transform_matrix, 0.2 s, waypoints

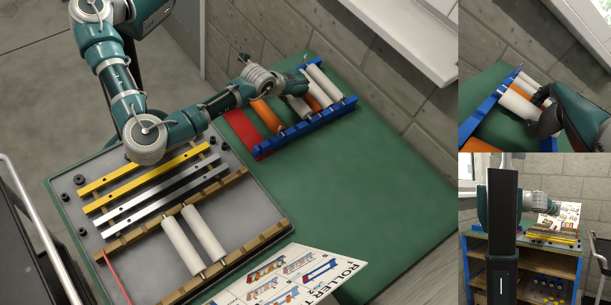R 517 116 78, 12 24 -96, 40 88 27, 31, tips 15 24 124, 24 69 125, 7 69 125, -10 43 56, -22 41 51. Base. Camera 746 -657 1013, -25 45 -86, 83 55 5
matrix: -0.909 0.400 0.116 0.517 0.416 0.876 0.244 0.116 -0.004 0.270 -0.963 0.078; gripper: 0.031; thumb: 0.015 0.024 0.124; index: 0.024 0.069 0.125; middle: 0.007 0.069 0.125; ring: -0.010 0.043 0.056; little: -0.022 0.041 0.051
base: 0.000 0.000 0.000

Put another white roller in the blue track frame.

matrix: -0.909 0.399 0.119 0.516 0.417 0.876 0.244 0.116 -0.007 0.271 -0.962 0.062; gripper: 0.016; thumb: 0.016 0.042 0.119; index: 0.023 0.062 0.123; middle: 0.006 0.060 0.122; ring: -0.010 0.043 0.055; little: -0.021 0.041 0.051
